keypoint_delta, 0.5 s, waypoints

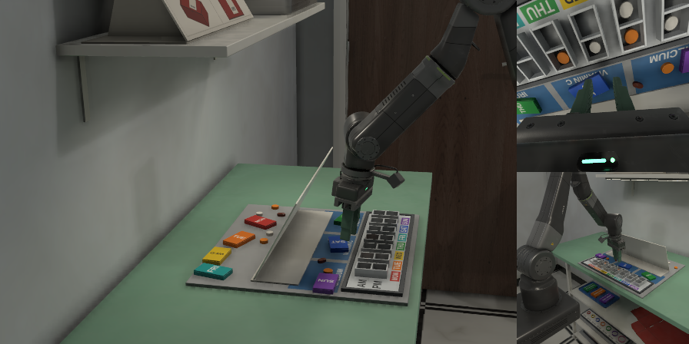R 179 585 1457, -11 99 6, -45 1 -89, 29. Base. Camera 645, -1 29 96, 100 3 0

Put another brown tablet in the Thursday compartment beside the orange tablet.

R451523446484494520465493532 B500500500
